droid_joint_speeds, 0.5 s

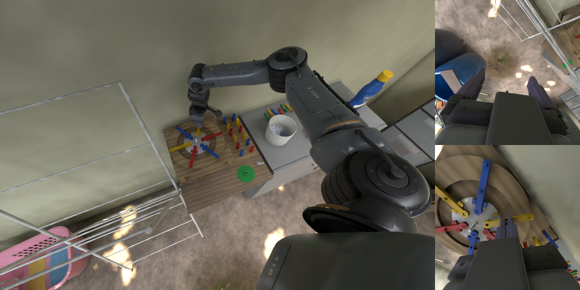R joints 82 51 -104 74 -64 1 87, 555 -404 140, 9 4 -99, 44 -90 0, 5. L joints 167 46 -126 128 -82 53 159, 320 250 554, 0 0 -100, 0 -100 0, 94. Torso joints 530. Base. Head -55 62. Camera 197 -53 837, 27 -39 -88, -82 -58 0

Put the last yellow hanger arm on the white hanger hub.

[-0.04, -0.02, 0.00, -0.03, 0.03, -0.01, -0.01, 1.00, 0.00, 0.00, 0.00, 0.00, 0.00, 0.00, 0.00, 0.00, 0.000, 0.000, 0.000, 0.000, 0.00, 0.00]
